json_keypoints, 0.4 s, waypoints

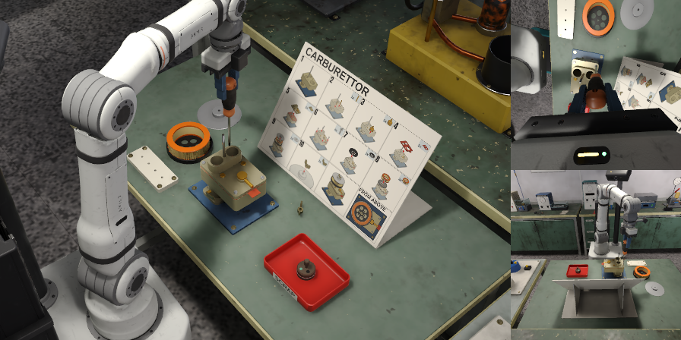R 453 165 284, -1 0 -100, 95 31 -1, 31. Base. Camera -184 -829 1292, 40 55 -73, 81 -58 0
{"arm": {"points": [454.3, 165.5, 403.8, 428.6, 157.0, 284.1, 477.1, 172.8, 283.5]}, "base": [0.0, 0.0, 0.000]}

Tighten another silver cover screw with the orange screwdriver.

{"arm": {"points": [453.0, 165.1, 396.4, 443.3, 160.3, 276.5, 461.3, 169.0, 276.3]}, "base": [0.1, 0.0, 0.000]}
